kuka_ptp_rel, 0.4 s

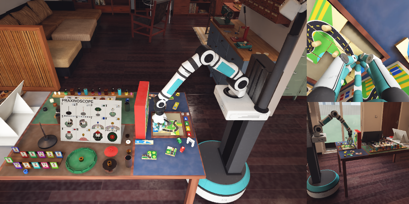R joints -13 47 97 0 38 24, 593 126 813, -3 -1 -100, 98 -19 -3, 6, tips 0 -11 147, 11 -4 147, 7 9 147, -6 9 146, -10 -3 147. Torso joints 689. Base. Camera 680 1213 1880, -3 -80 -60, -100 2 2

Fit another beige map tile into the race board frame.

PTP_REL {A1 -0.02, A2 -0.95, A3 0.29, A4 0.01, A5 0.65, A6 0.02}
GRIP(0.0)
